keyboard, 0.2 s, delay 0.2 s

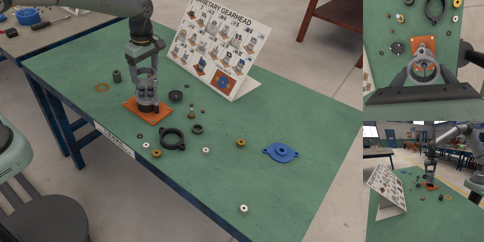R -110 532 754, 0 100 0, -65 0 -76, 82. Base. Camera 1509, 2 71 71, 100 -3 0

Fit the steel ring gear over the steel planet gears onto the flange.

> f1 x14
